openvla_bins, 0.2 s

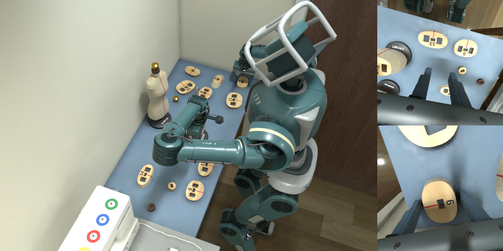R 282 -227 2181, 0 62 78, -96 -23 18, 73. L 33 54 1668, 0 63 78, -34 73 -59, 33. Base. Camera 1567, 0 -63 -78

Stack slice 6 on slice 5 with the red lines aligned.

128 128 128 128 128 128 161 128 128 128 128 128 128 75 128 128 128
